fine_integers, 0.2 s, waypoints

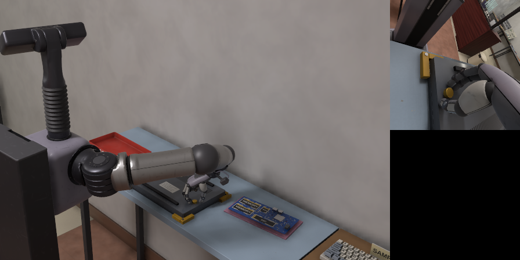R 464 -173 43, 1 0 -100, -64 77 -1, 25, tips 13 21 104, 20 58 105, 5 59 106, -8 34 55. Base. Camera -658 -1068 991, 70 57 -43, 64 -77 3
46371,-17299,4299,-10591,29535,-63,2488,1277,2088,10418,2034,5805,10521,530,5867,10579,-827,3395,5523,0,0,0

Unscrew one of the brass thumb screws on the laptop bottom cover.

46269,-17249,4277,-2789,31334,67,2511,1206,2155,10421,2031,5743,10518,530,5874,10575,-851,3369,5505,-8,-6,1
